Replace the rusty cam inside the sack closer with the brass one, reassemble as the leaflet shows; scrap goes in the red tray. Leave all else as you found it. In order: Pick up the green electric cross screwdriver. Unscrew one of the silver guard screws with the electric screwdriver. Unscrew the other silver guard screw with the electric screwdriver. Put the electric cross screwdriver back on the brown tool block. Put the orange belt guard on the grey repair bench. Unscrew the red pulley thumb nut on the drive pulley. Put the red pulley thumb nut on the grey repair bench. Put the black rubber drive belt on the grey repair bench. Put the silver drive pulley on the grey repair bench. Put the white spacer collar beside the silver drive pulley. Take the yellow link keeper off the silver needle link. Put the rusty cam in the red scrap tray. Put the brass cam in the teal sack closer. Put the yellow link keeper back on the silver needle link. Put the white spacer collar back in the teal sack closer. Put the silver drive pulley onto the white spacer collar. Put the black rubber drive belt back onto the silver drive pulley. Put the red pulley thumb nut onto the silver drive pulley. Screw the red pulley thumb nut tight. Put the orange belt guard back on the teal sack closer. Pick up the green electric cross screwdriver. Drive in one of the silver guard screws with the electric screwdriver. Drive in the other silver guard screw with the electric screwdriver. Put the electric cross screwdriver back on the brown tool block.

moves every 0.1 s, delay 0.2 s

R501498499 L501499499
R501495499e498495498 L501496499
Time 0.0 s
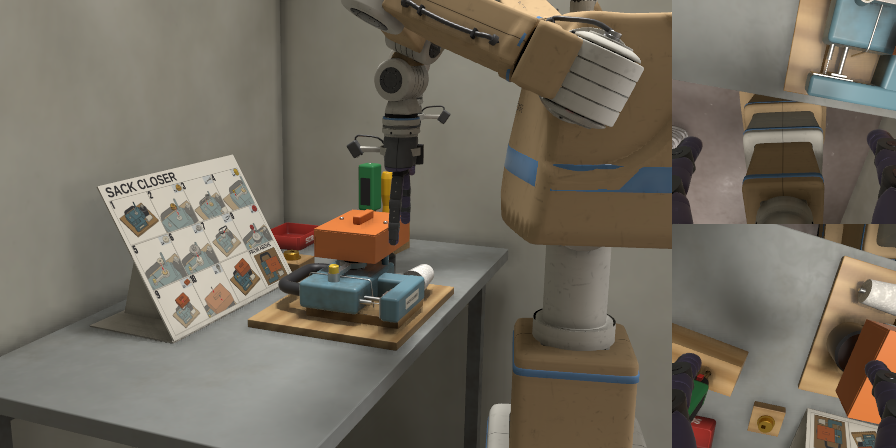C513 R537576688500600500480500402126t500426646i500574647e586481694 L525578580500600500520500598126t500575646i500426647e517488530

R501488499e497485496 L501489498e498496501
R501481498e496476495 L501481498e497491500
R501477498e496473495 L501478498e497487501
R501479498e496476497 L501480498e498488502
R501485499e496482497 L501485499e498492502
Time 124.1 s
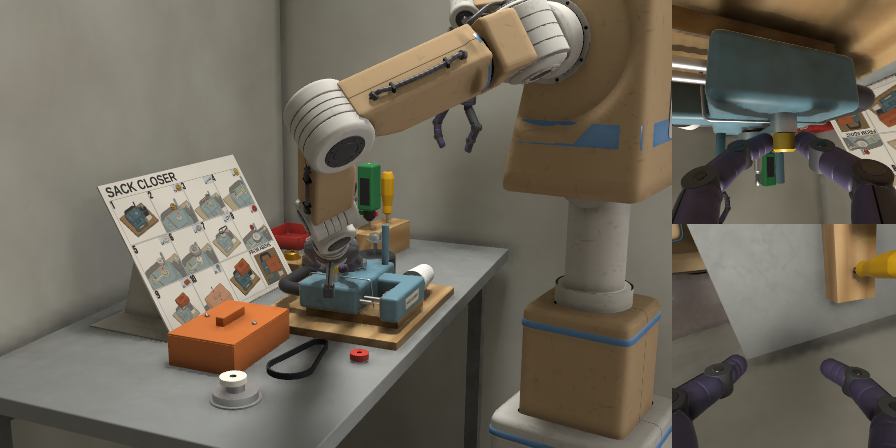C513 R569566736497600505428494569058t500462646i500537647e619484710 L498605610503553585400500503014t500516647i500485648e498530509

L501498500t500462473i500550457
Lt500460470i500552451
Lt500460470i500552452
hold
Lt500461471i500553452
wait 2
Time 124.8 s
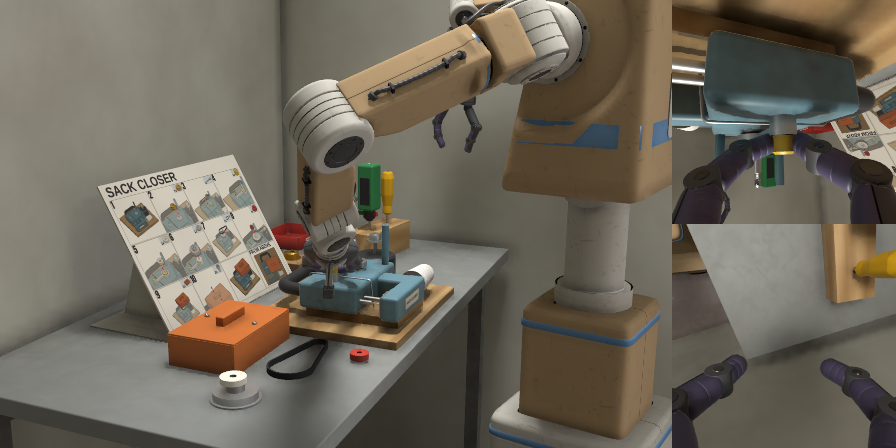C513 R569566736497600505428494569058t500462646i500537647e619484710 L498605611503553585400500503009t500513645i500487646e498530509

L501494499
L501492499
L501493498
L501495499t500465477i500549460
L501496499t500470482i500544468
Lt500475486i500539475
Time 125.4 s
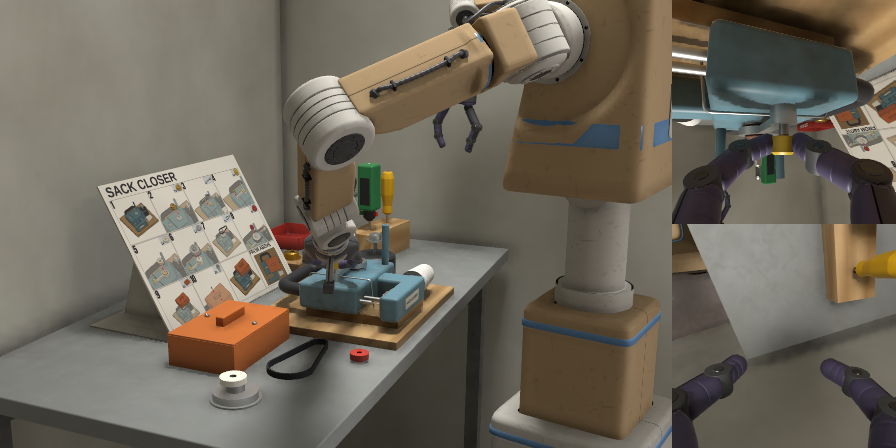C513 R569566736497600505428494569058t500462646i500537647e619484710 L498603611503553585400500503009t500512645i500487646e498529508

Lt500481491i500532483
Li500531483
Lt500483493i500527486
L506496495t500486494i500522489
L511495491t500488495i500518492
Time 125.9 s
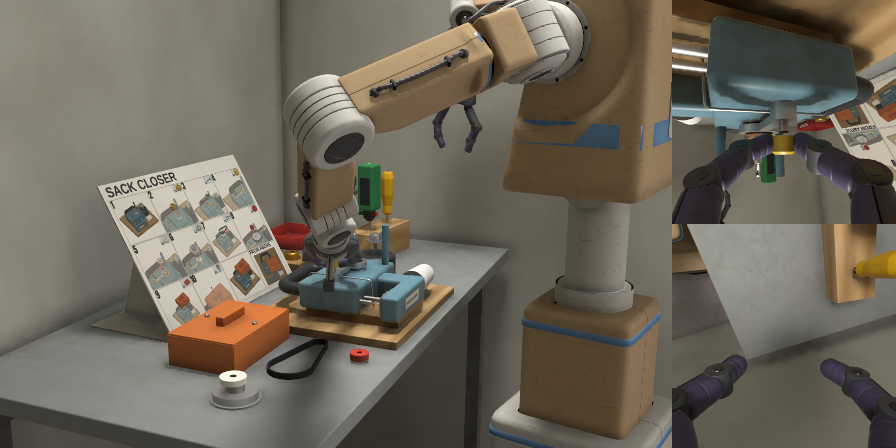C513 R569566736497600505428494569058t500462646i500537647e619484710 L498602610503553585400500503010t500513645i500487646e498528508

L517499486t500490496i500515493
L519505484t500491497i500513495
L513512489t500493497i500512495
L506516496t500493498i500511496
L502512500
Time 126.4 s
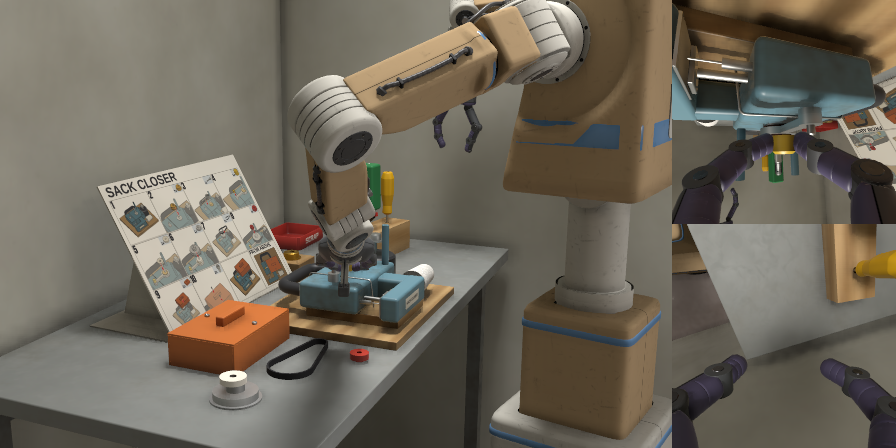C513 R569566736497600505428494569058t500462646i500537647e619484710 L505604605503553585400500503012t500514646i500486647e500528503

L501506500i500510496
Lt500493497
hold
Lt500494498i500509497
hold
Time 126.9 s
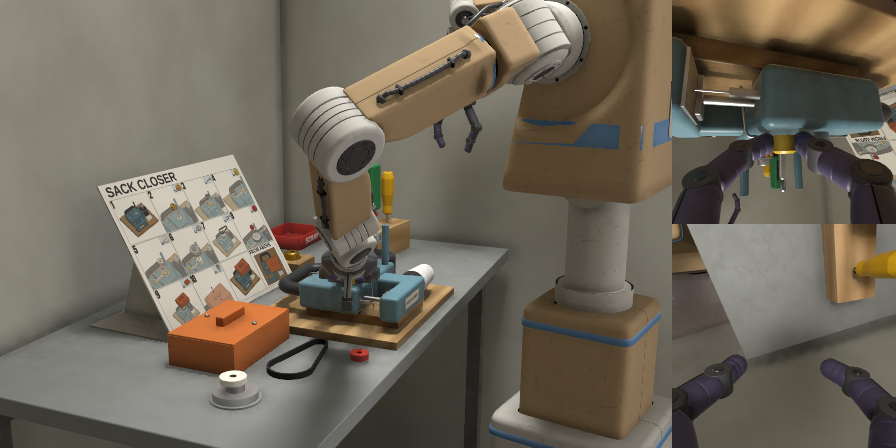C513 R569566736497600505428494569058t500462646i500537647e619484710 L506608605503553585400500503012t500515646i500486647e501532504

Lt500496499i500506498
Lt500498499i500502499
Lt500501500i500499500
Lt500503500i500497500
Lt500505500i500496500
Lt500507500i500493500
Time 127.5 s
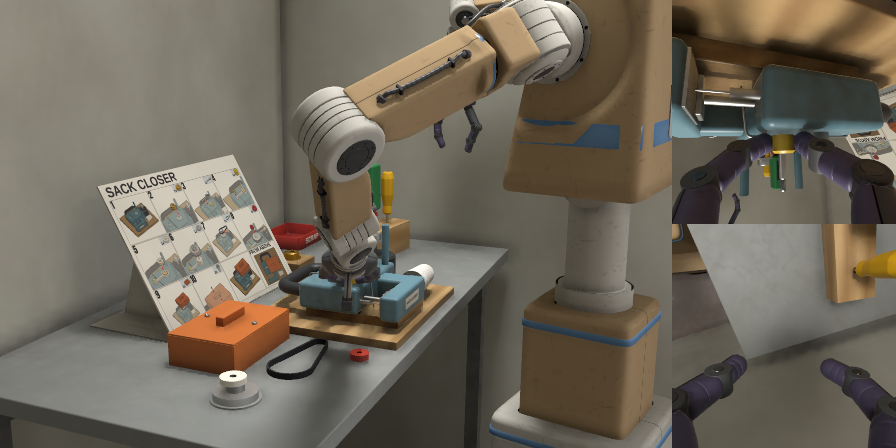C513 R569566736497600505428494569058t500462646i500537647e619484710 L506608604503553585400500503015t500516646i500484647e501532504

Lt500507500i500495500
hold
L501497499t500503499
L501489499
L500480500499500500500t500499500
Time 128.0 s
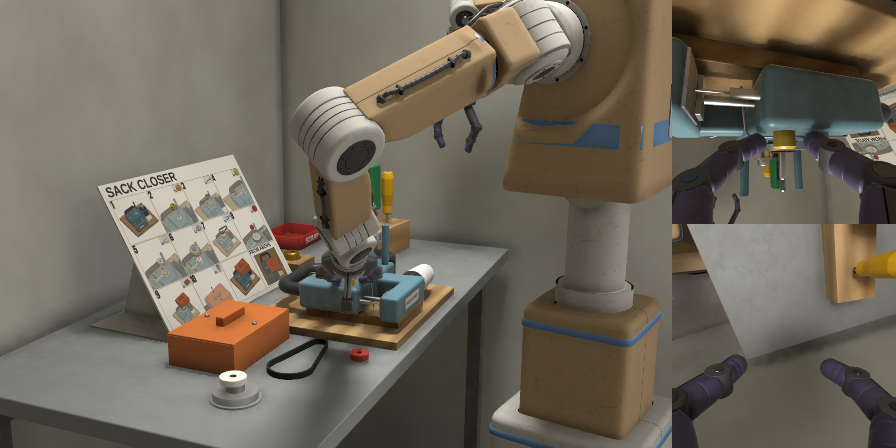C513 R569566736497600505428494569058t500462646i500537647e619484710 L506608604503553585400500503030t500524646i500478647e501532504

L500478503497501500500t500498501
L500480506493503501500e491483507
L500486508488504503500t500498500e487480516
L500491510485506504500
L500494511483507504500
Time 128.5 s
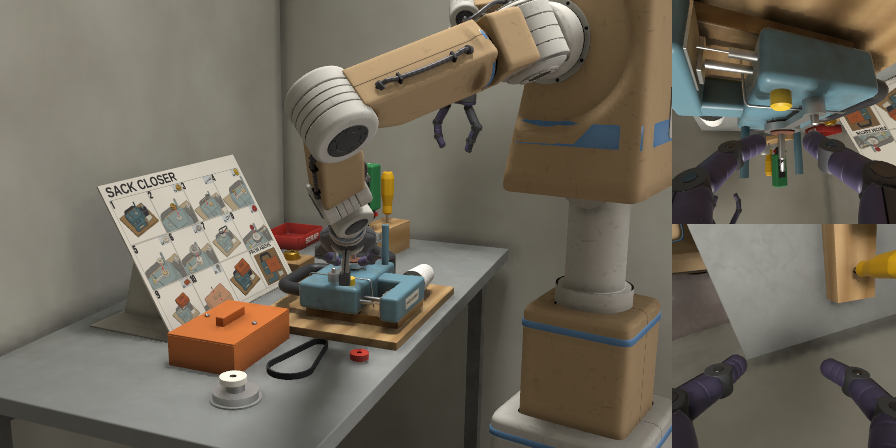C513 R569566736497600505428494569058t500462646i500537647e619484710 L505600606504559581400499506029t500523647i500478647e499525503

L499495511482506504500
L499494511482506504500
L499495511482506504500
L499495512482506504500
L499495512482507504500
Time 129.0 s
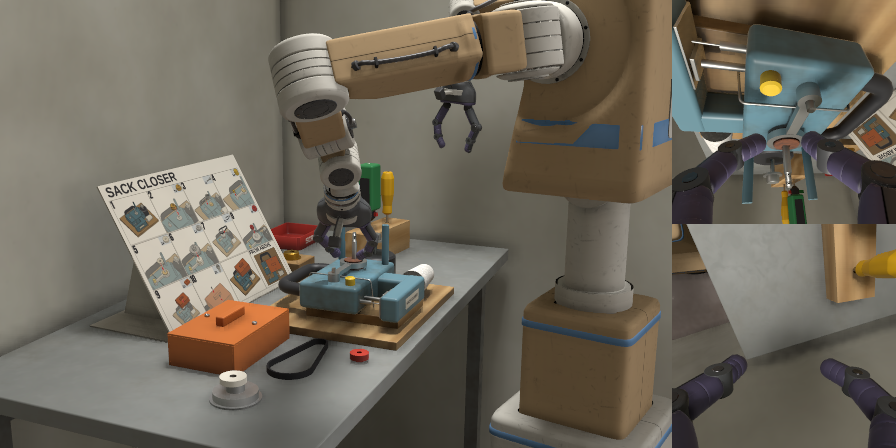C513 R569566736497600505428494569058t500462646i500537647e619484710 L505598611507579561402495517028t500522646i500478647e492515519

L500495512482507504500
L500495512482506504500
L500496511482506504500
L500498510482506505500
L501499508483506505500
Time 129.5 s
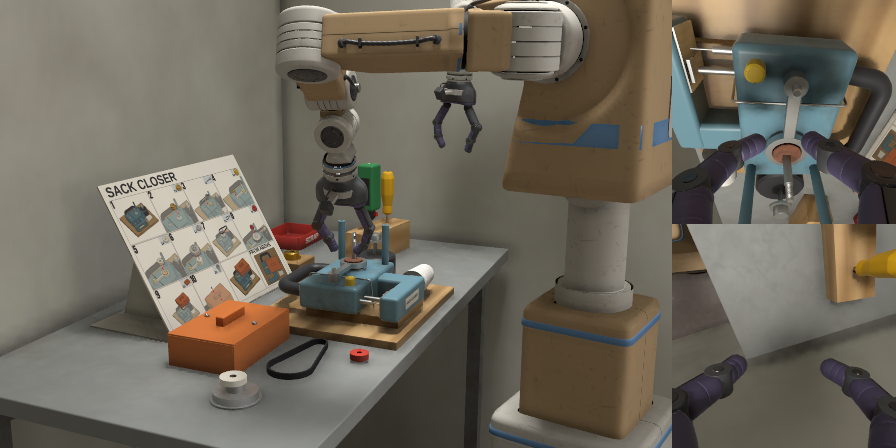C513 R569566737497600505428494569058t500462646i500537647e619484710 L503596617506596528405496531028t500522646i500478647e491505546

L501501508484506504500
L501509507488504503500
L500516507493502502500
L500521503
L500521500
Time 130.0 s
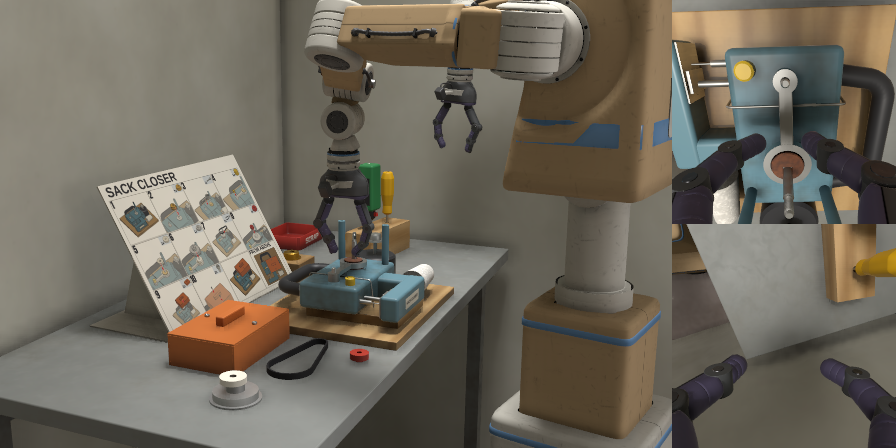C513 R569566737497600505428494569058t500462646i500537647e619484710 L503598621501600502408500540028t500522646i500478647e502502571

L500515498
L501506498
L501501498
hold
hold
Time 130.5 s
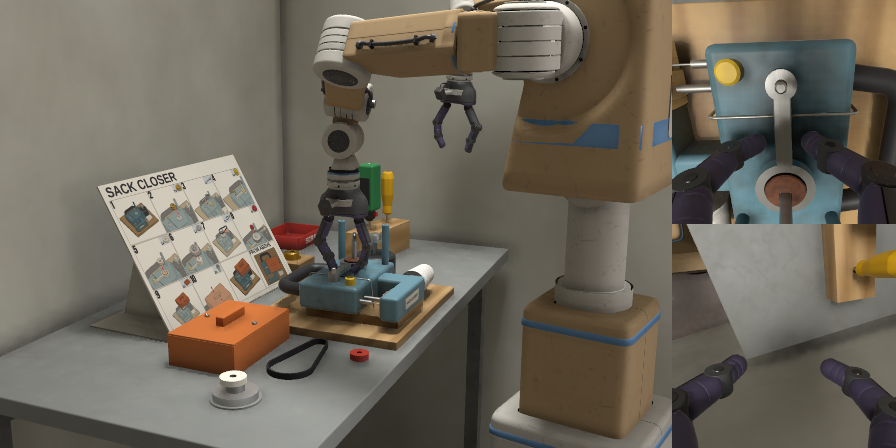C513 R569566737497600505428494569058t500462646i500537647e619484710 L503607622500600500409500541028t500522646i500478647e505508576

hold
hold
hold
L500499497
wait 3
R500498489501497500500t500505499i500493499 Lt500495500i500506500
R498499479502492499500t500520496i500472493
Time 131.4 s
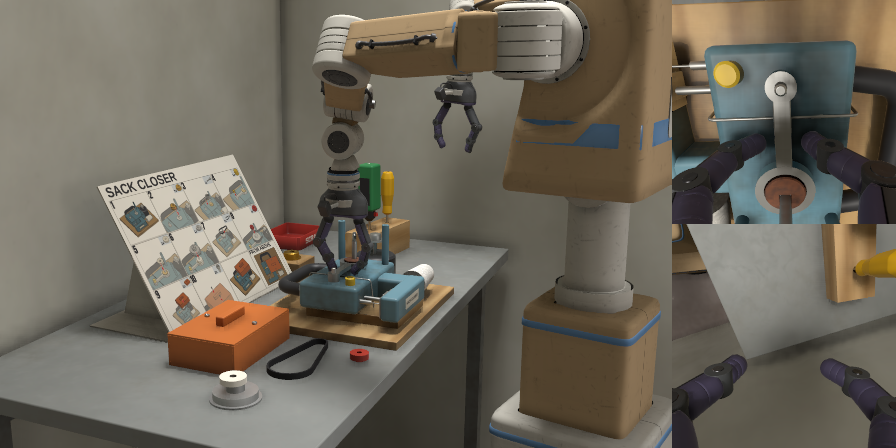C513 R569566737497600505428494569058t500462646i500537647e619484710 L503607622500600500409500541028t500522646i500478647e505509575

R497499469503488499500t500508499i500489498 Lt500495500i500506500
R496499461503485499500t500497501i500504501e498491496 Lt500495500i500506500
R496499455503483498500t500491502e494488493 Lt500495500i500506500
R495499454503482498500e490490492 Lt500495500i500506500
R495499454503481498500i500504501 Lt500499500i500502499
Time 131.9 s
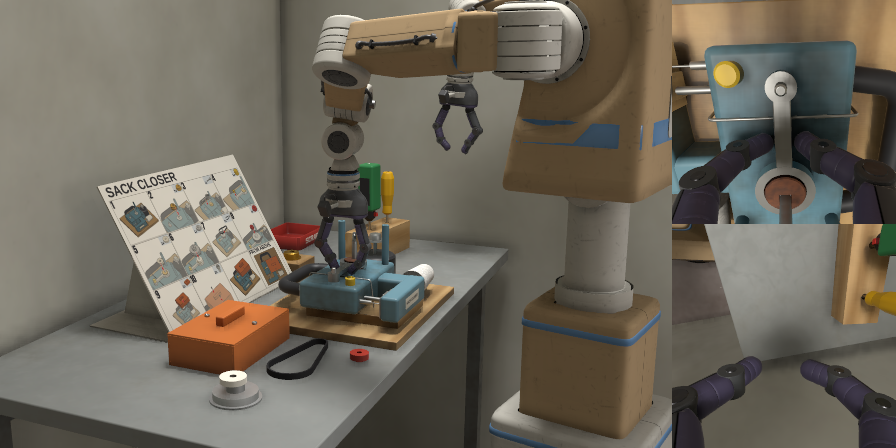C513 R568566725497600508418493556034t500472645i500523644e621481710 L503607622500600500409500541015t500516646i500485647e504509575

R495500453503481498500 Lt500488494i500519490
R495500454503482499500 Lt500476487i500535478
R495500454503482498500 Lt500468480i500544467
R495499455503482498500e475493482 Li500543468
R494499454504482498500e473486475 L501498498t500470481
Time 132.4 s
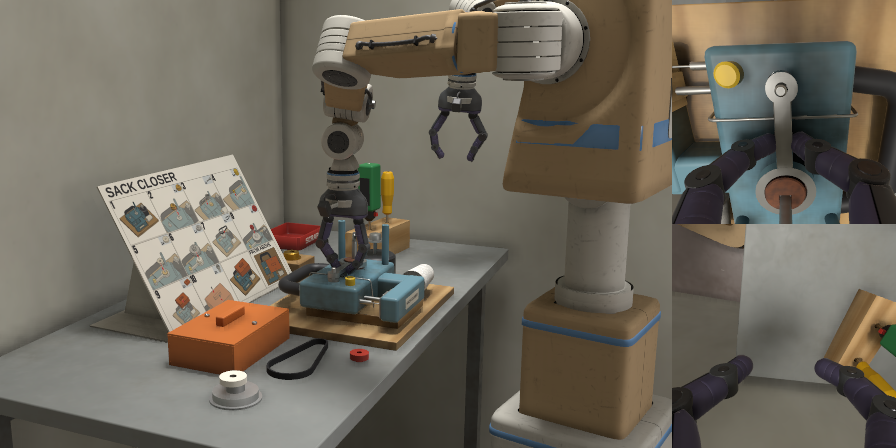C513 R564567700496599514403492524049t500467646i500532647e615477705 L503607622500600500409500541007t500512646i500488646e505509575

R495499454504482499500e473487472 L501493498
R496500454503482498500e474492473 L501488498
R495500454503482498500e474496472 L501486499
R495500455503482498500e475498470 L501486499e501489502
R495499455503482499500e476498468 L501480499
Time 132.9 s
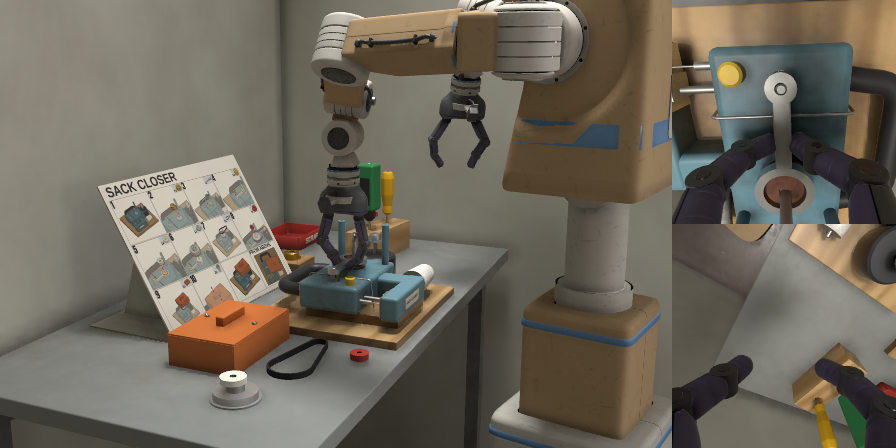C513 R561567676493598520401495489049t500467646i500532647e601471692 L503605622500600500409500541006t500511645i500488646e504507575

R496499460503484499500 L501474499
R498500469502488499500 L501469499
R499500479501491499500 L501466499
R500499490 L501461500
R501499497 L502458500
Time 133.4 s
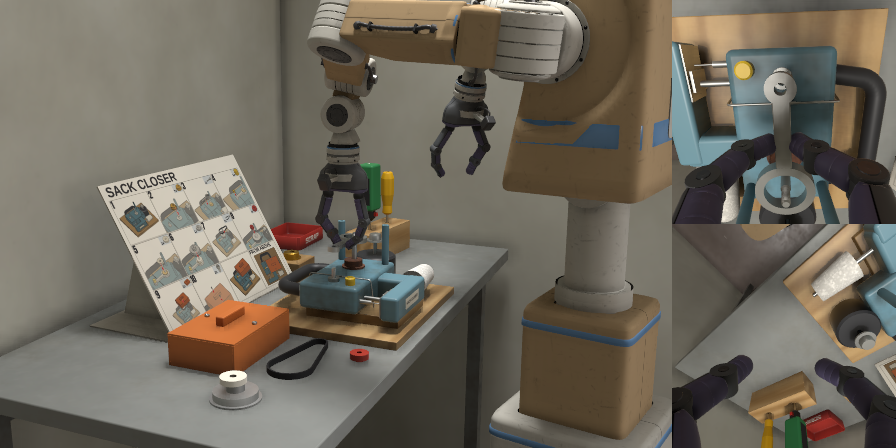C513 R558568656490597523408499462049t500467646i500532647e589470676 L503595622500600501409500541006t500511645i500488646e503498573

L502458500
L501461499e508472500
L501470499e509476502
L501480499
L502490499
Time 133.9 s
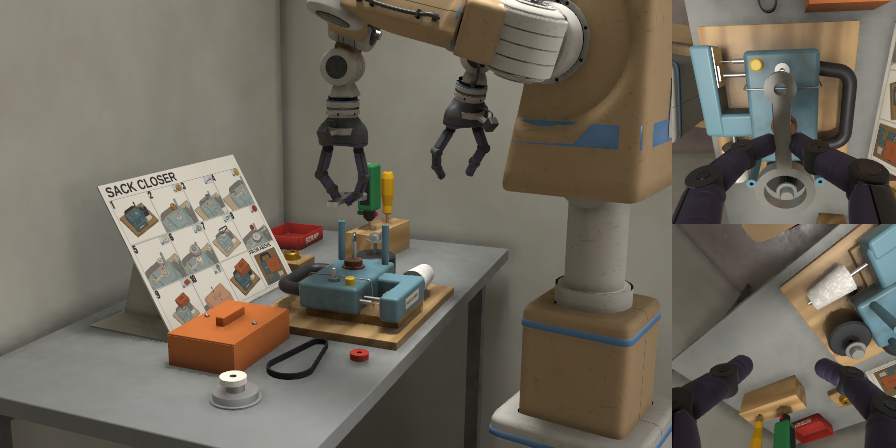C513 R558568652489597523410500457049t500467646i500532647e588470674 L503575622500600501409500541006t500511645i500488646e504484570

hold
hold
hold
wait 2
R501499500 L502499501
R501499501
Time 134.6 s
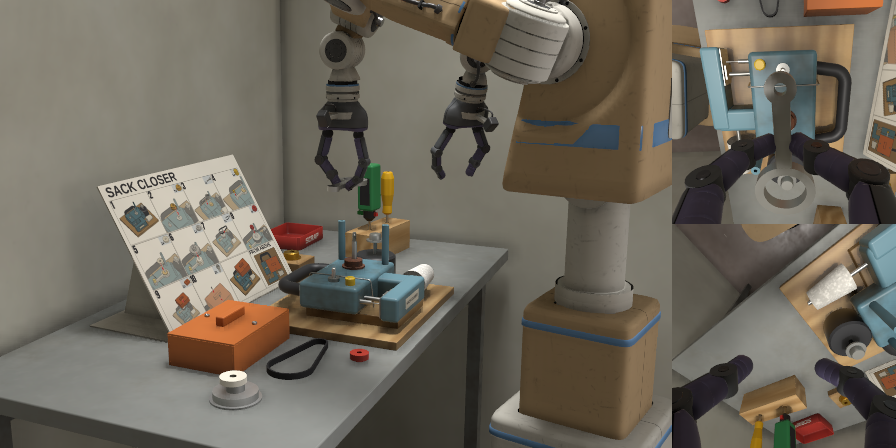C513 R558568652489597523410500457049t500467646i500532647e588470674 L503568622500600500409500541006t500511645i500488646e506480570

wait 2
R502499499
B500500501
L502498499 B502499507
B505496517
B508494530
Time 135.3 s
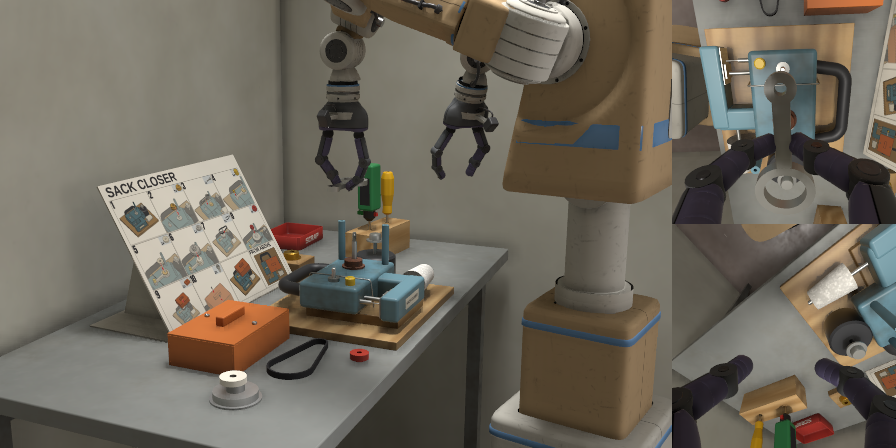C513 R558568653489597523410500457049t500467646i500532647e588470674 L503568622500600500409500541006t500511645i500488646e506481570

B511492541
B514490551
B516488561
B518487568
B520485574
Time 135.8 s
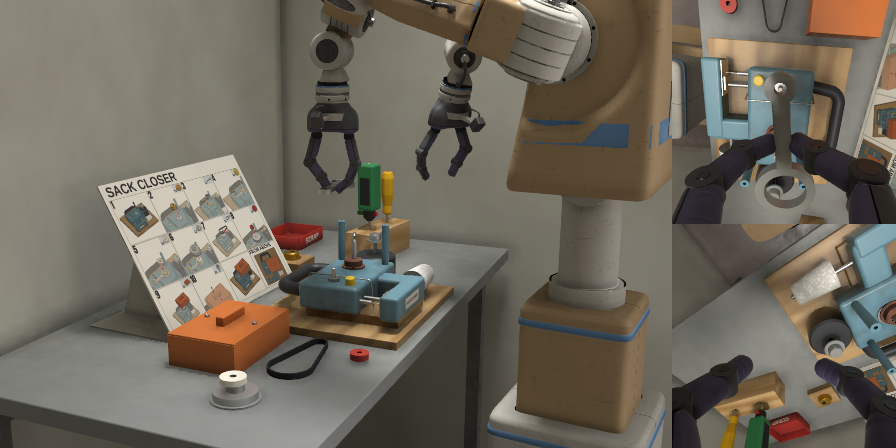C513 R548568651486597521416500446049t500467646i500532647e575470677 L497568614500600500404500529006t500511645i500488646e506481563

B521485577
B522485579
B522485577
B520486572
B518487568
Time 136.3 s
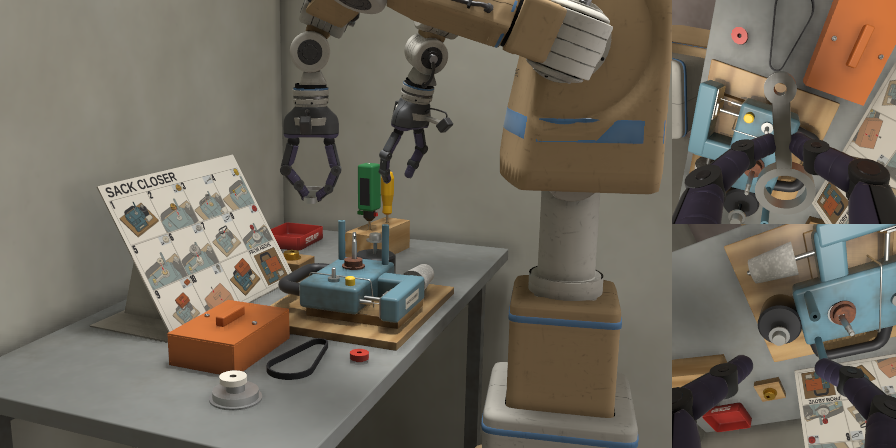C513 R527568645481597517434500425049t500467646i500532647e546470676 L488568595500600500400500502006t500511645i500488646e511481548

B517488562
B514489552
B511491541
B508494531
B505497518
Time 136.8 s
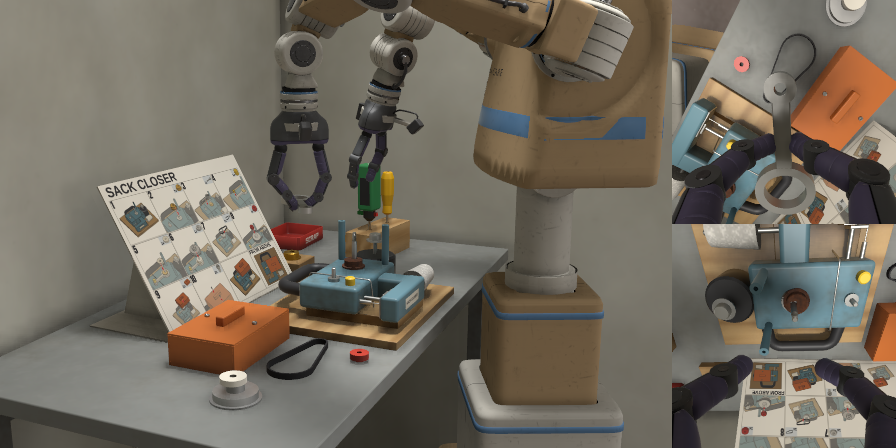C513 R511568634477597512454500411049t500467646i500532647e522470669 L485568577500600500403500478006t500511645i500488646e519480537

hold
hold
hold
hold
hold
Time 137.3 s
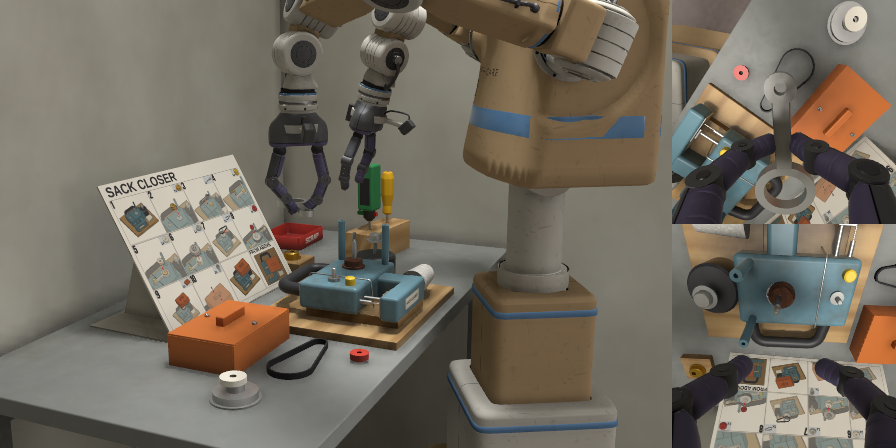C513 R507568631477597510460500409049t500467646i500532647e516470666 L485568572500600500404500472006t500511645i500488646e521480534

R501507501
R502516502
R502527503
R502534503
R503535502
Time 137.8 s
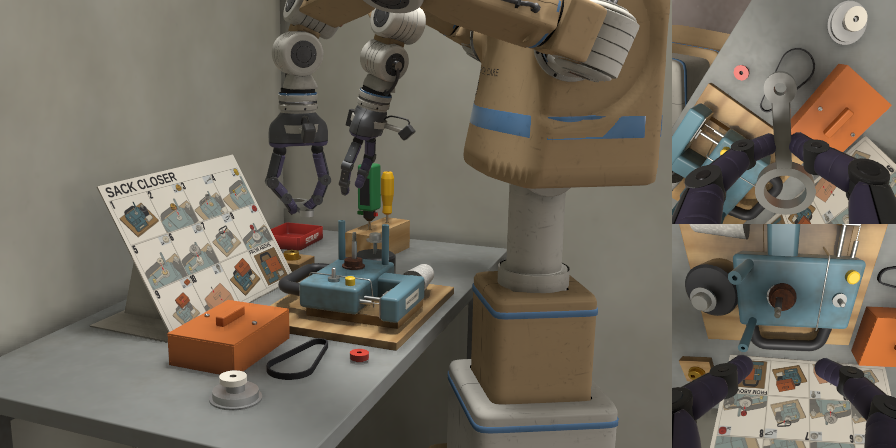C513 R507572631477597510459500409049t500467646i500532647e515473666 L485568572500600500404500472006t500511645i500488646e521481534

R502531501
R502530501
R502530501e496522494
R502530501e496526495
R501528500e495532500
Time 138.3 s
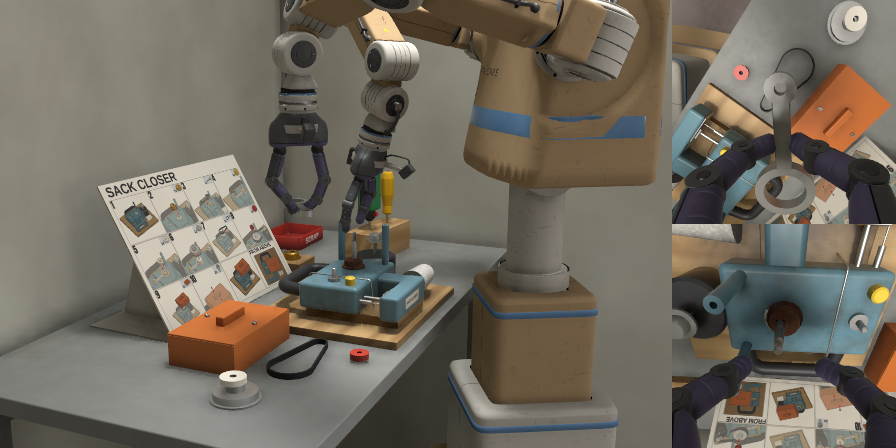C513 R508588632477597511459500409049t500467646i500532647e511487662 L485568572500600500404500472006t500511645i500488646e521481534

R501525501e496531501
R501519501
R501511500
R501505500
hold
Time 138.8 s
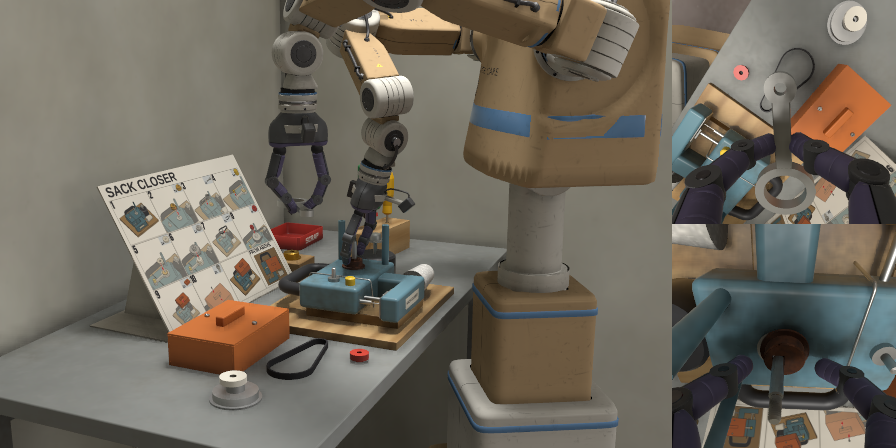C513 R508604632477597511459500409049t500467646i500532647e509501660 L485568572500600500404500472006t500511645i500488646e521480534

hold
hold
R502499501t500504500i500495500
hold
Rt500505500i500495500
Rt500504500i500495500
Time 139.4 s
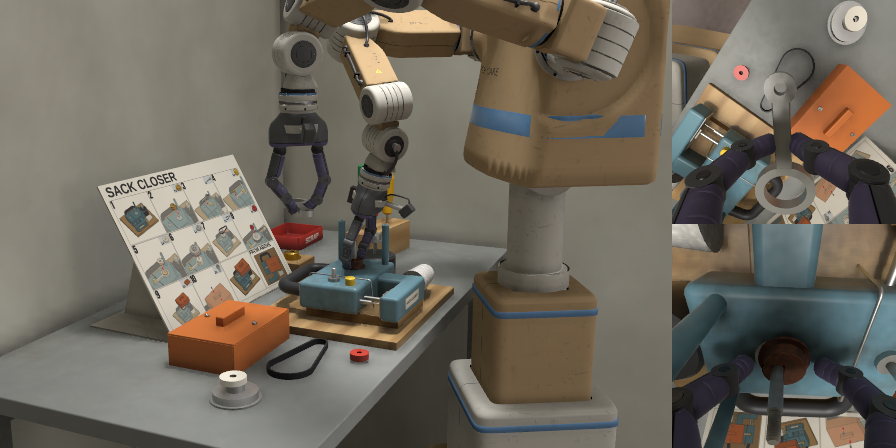C513 R508606632477597510459500409045t500469646i500531647e509502660 L485568572500600500404500472006t500511645i500488646e521480534

Rt500504500i500495500
Rt500504500i500495500
Rt500504500i500499500
Rt500501500i500498499
Rt500506498i500489497
R501498500t500511496i500480493
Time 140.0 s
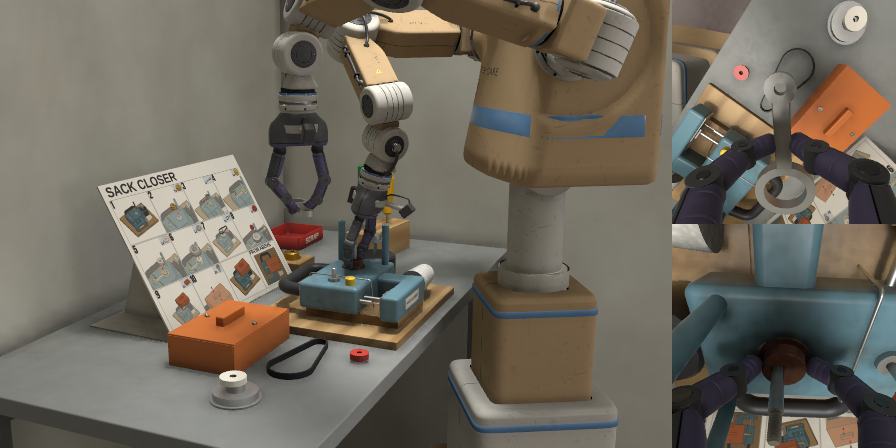C513 R508606632477597510459500409034t500475646i500525647e509502660 L485568572500600500404500472006t500511645i500488646e521480534

R501494500t500515495i500476491
R501489501
R502486501t500515495
R502484501t500510497i500484495
R501478500t500512496i500482494
R501472501t500513496i500479493
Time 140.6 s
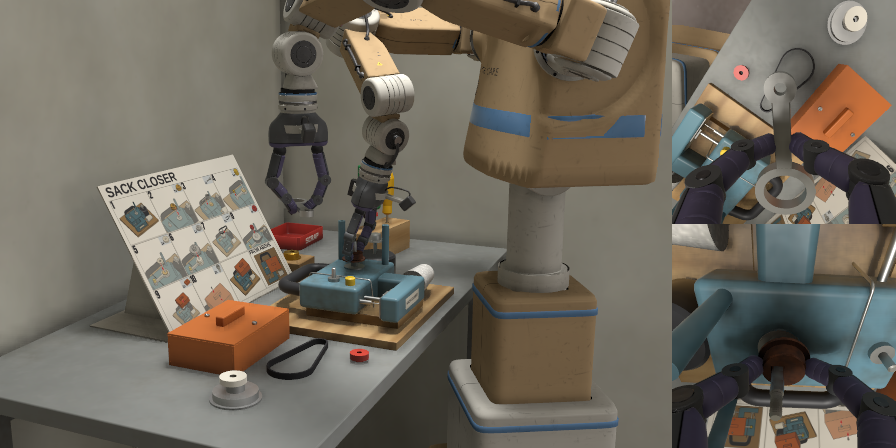C513 R508602632477597510459500409030t500476646i500523646e509500661 L485568572500600500404500472006t500511645i500488646e521480534

R501467500t500515495i500477492
R501466502
R499467511e503473516
R495471523e502475526
R491483537
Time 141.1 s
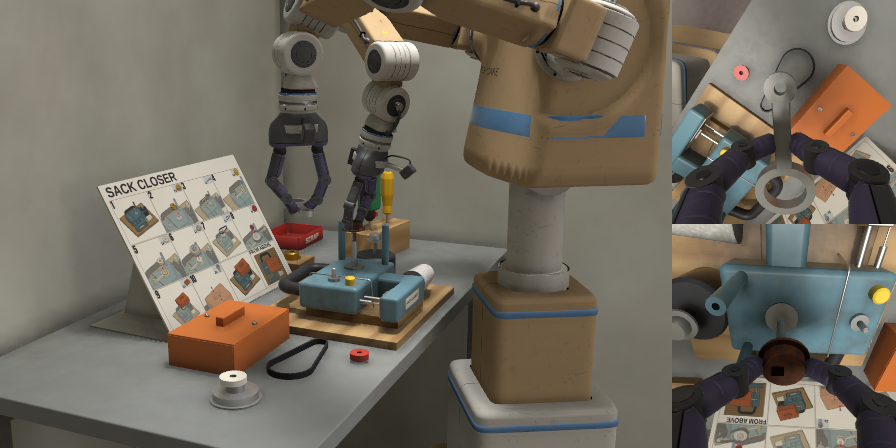C513 R508588632476597510459500409030t500476646i500523646e510489664 L485568572500600500404500472006t500511645i500488646e521480534

R488495547
R487501552
R487501553
R488500553e509501555
R488500552e514502554
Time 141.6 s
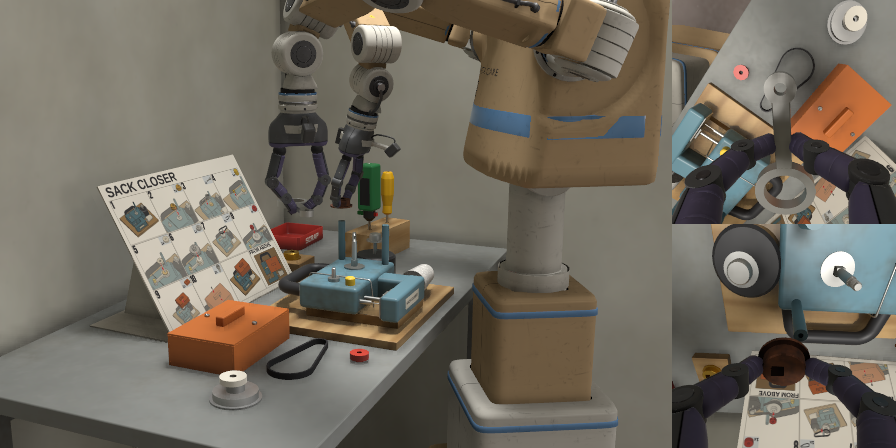C513 R502582655477597510459500409030t500476646i500523646e509482686 L485568572500600500404500472006t500511645i500488646e521481534

R488501551e518505554
R488501551e522507552
R487500552e526513552
R487500551e528517547
R488500551
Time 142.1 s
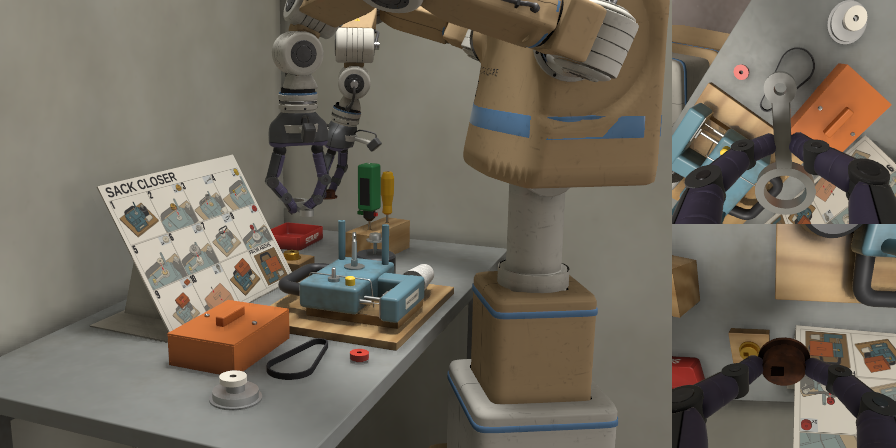C513 R494583684477597510459499409030t500476646i500523646e518484717 L485568572500600500404500472006t500511645i500488646e521481534

R487500551
R487500550e527518528
R488500550e525516523
R488500551e521514517
R487500550e516513512
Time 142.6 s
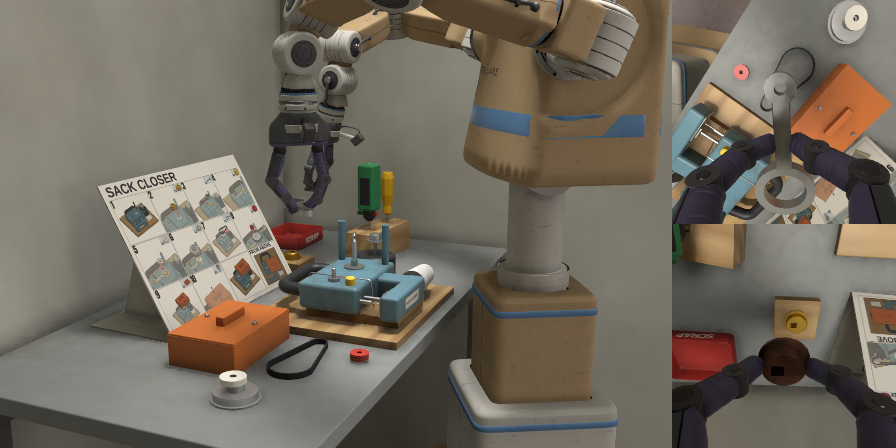C513 R487584713477597510459500409030t500476646i500523646e535492739 L485568572500600500404500472006t500511645i500488646e521480534

R487500551e512508508
R487500551
R487501549
R487504549
R488512545
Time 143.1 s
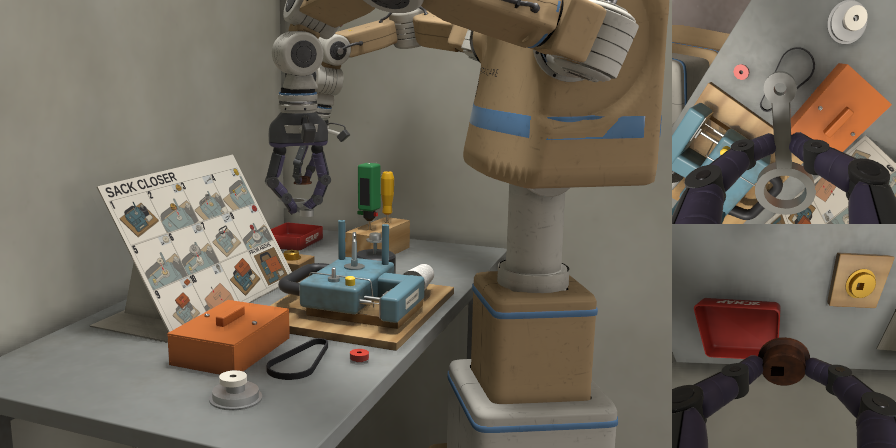C513 R479585741477597510459500409030t500476646i500523646e544498746 L485568572500600500404500472006t500511645i500488646e521481534

R489521538
R492530528
R495536517
R497540508
R499539501
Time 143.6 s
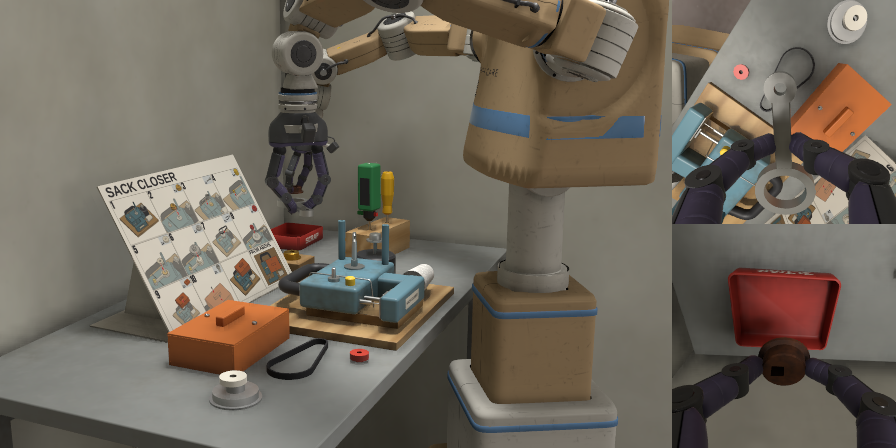C513 R474595762477597510459500409030t500476646i500523646e539503743 L485568572500600500404500472006t500511645i500488646e521481534

R500531498
R501523496
R501511496
hold
R501498497
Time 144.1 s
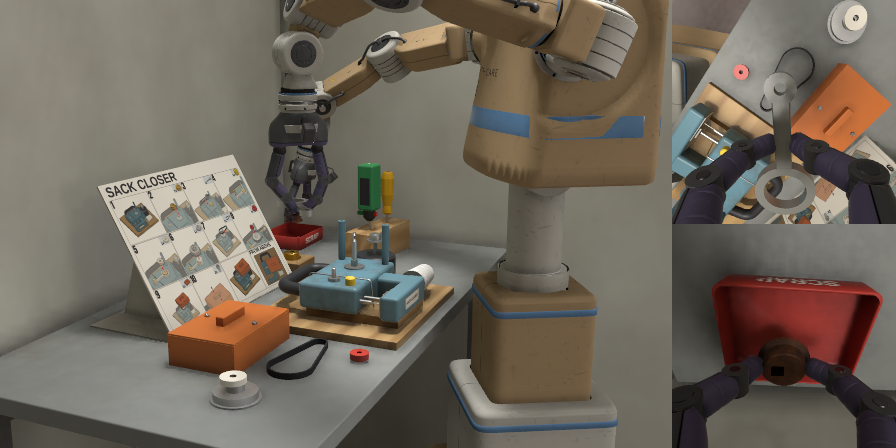C513 R473615765477597511459500409030t500476646i500523646e533515737 L485568572500600500404500472006t500511645i500488646e521481534

hold
hold
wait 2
R501497497
hold
hold
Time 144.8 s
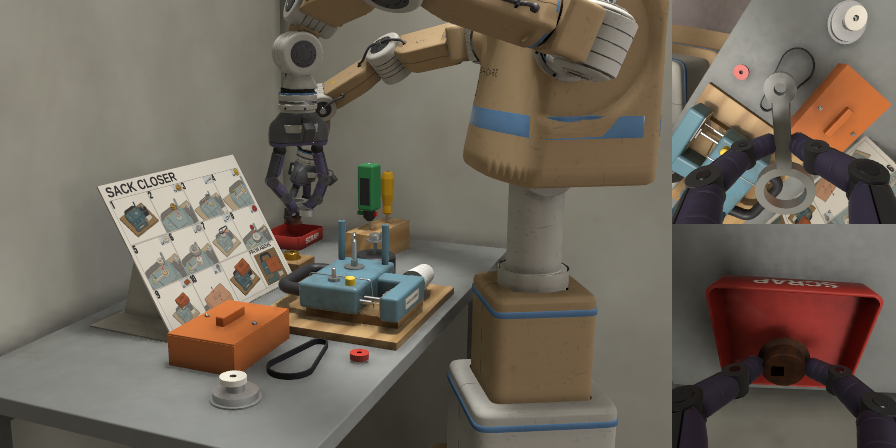C513 R473616764477597511459500409030t500476646i500523646e532516737 L485568572500600500404500472006t500511645i500488646e521481534

R502497498
hold
R501500499
R500509498
R500517497
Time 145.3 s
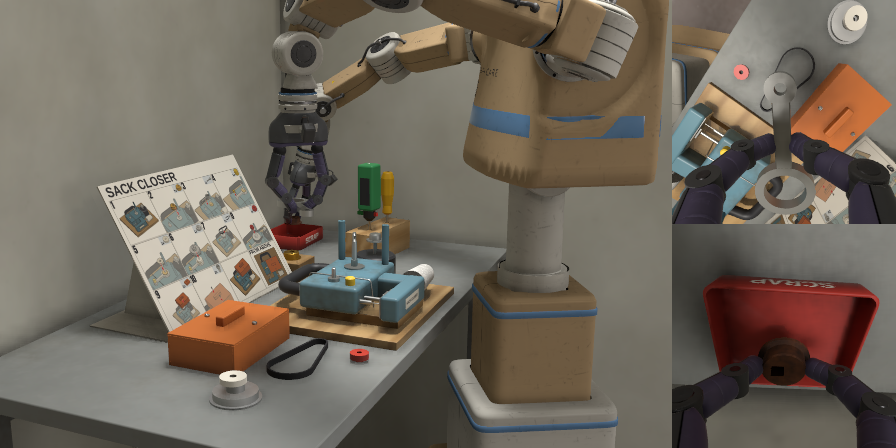C513 R472615764477597511459500409030t500476646i500523646e532516737 L485568572500600500404500472006t500511645i500488646e521481534

R499521497
R499520497
R501513498
R502506498
hold
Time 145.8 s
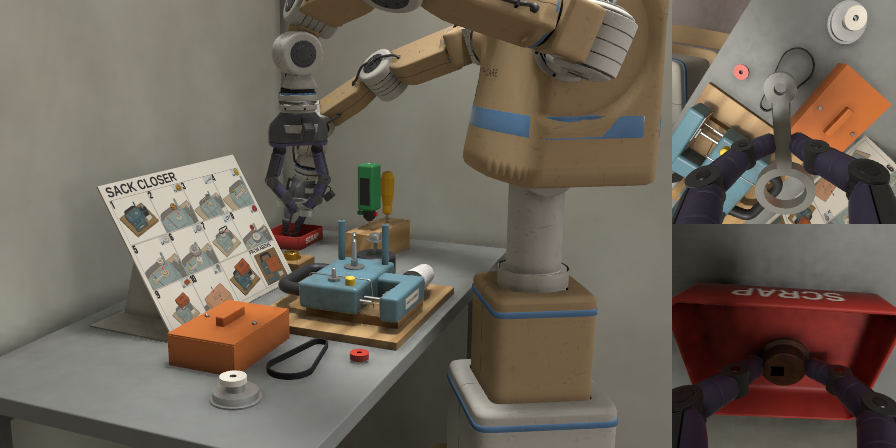C513 R471626763477597510459500409030t500476646i500523646e529525731 L485568572500600500404500472006t500511645i500488646e521481534

hold
R503498499
hold
Rt500509497i500486496
Rt500502500i500498500
R502498499500501500500t500498500i500502500
Rt500496500i500503500
R502498498500500500500t500492500i500507500
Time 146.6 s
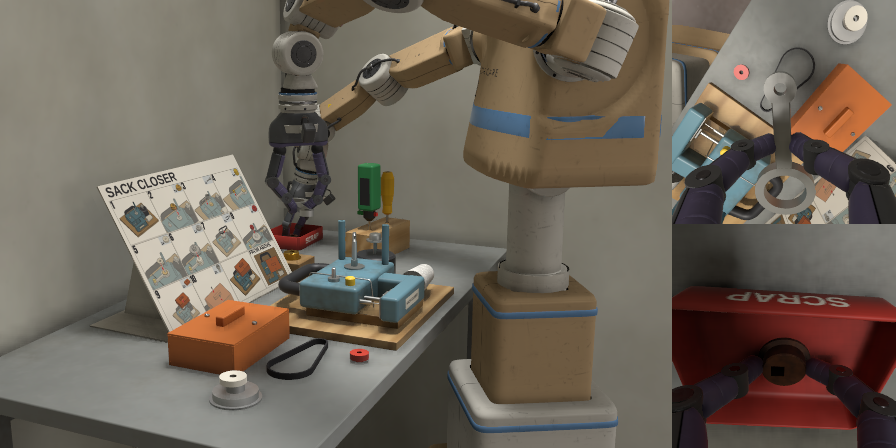C513 R471627763476597511459500409032t500476646i500524647e528528729 L485568572500600500404500472006t500511645i500488646e521481534

Rt500492500i500509500
R502494498t500495500i500509500
R502484498i500508500
R503471498i500502500
R503458497i500499500
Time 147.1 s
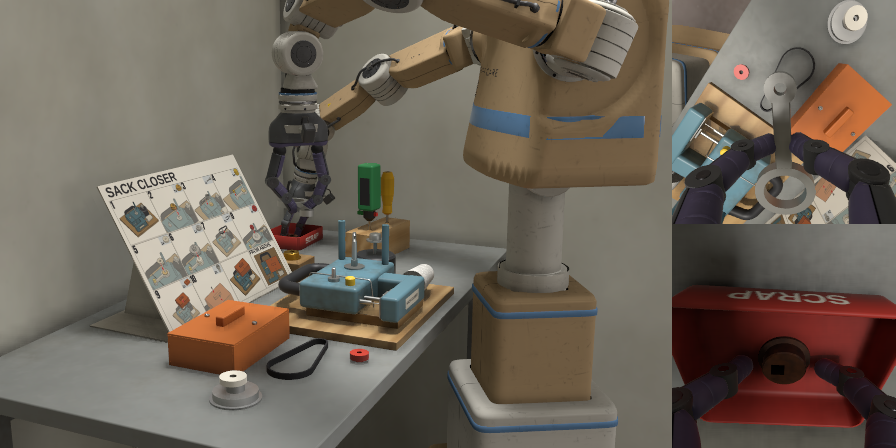C513 R471626763477597510459500409050t500467646i500533646e528528729 L485568572500600500404500472006t500511645i500488646e521481534

R503452491
R504456476i500498500
R504467462e507476509
R504483451e501485501
R505495446
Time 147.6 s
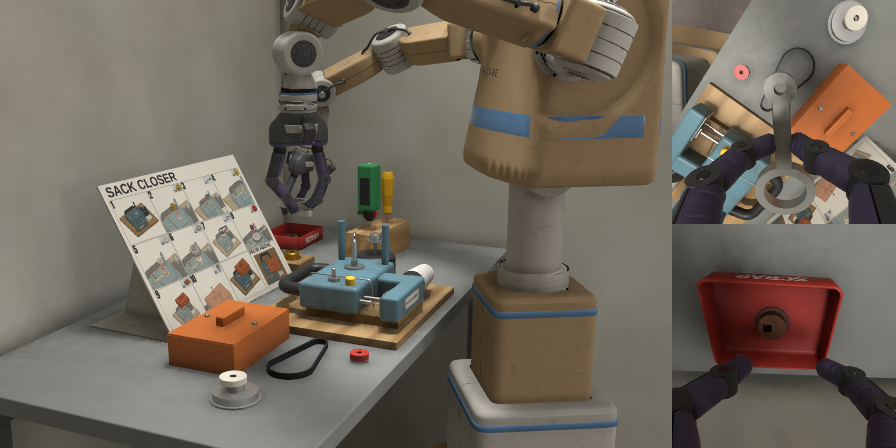C513 R472606757476596511459500409050t500467646i500533646e535511740 L485568572500600500404500472006t500511645i500488646e521481534

R505499445
R505500445
R505499445
R505502447
R504508451
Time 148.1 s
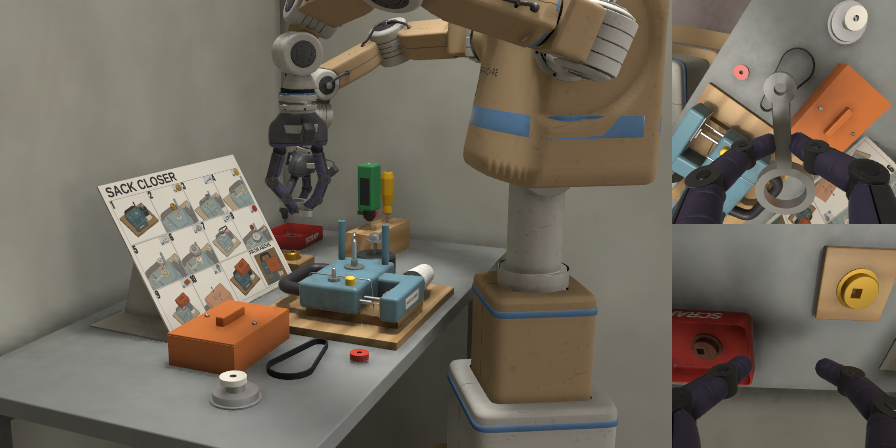C513 R473604728476597511459500409050t500467646i500533647e534507739 L485568572500600500404500472006t500511645i500488646e521481534

R504514460e479509478
R503517477e486510484
R502515492e493509491
R502508498
hold
